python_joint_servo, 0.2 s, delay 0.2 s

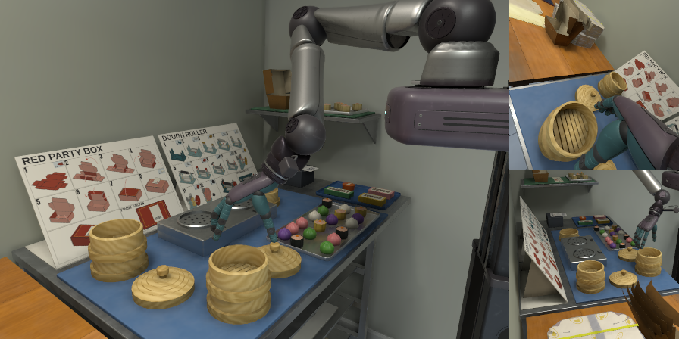R joints 31 86 43 126 17 -59 -64, 402 127 154, 0 0 -100, 97 25 0, 96, tips 15 -12 123, 21 106 124, 4 106 125, -13 107 122, -28 104 102. Torso joints 921. Base. Camera 145 738 471, 35 -90 -26, -93 -36 1
arm.servo_j([0.541, 1.492, 0.754, 2.205, 0.302, -1.032, -1.126])
arm.gripper.move(0.096)
arm.move_thumb(0.015, -0.012, 0.123)
arm.move_index(0.021, 0.106, 0.124)
arm.move_middle(0.004, 0.106, 0.125)
arm.move_ring(-0.013, 0.107, 0.122)
arm.move_little(-0.028, 0.104, 0.102)
torso.move(0.921)
base.move(0.000, 0.000, 0.000)

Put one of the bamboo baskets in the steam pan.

arm.servo_j([0.458, 1.537, 0.783, 2.156, 0.340, -1.073, -1.125])
torso.move(0.919)
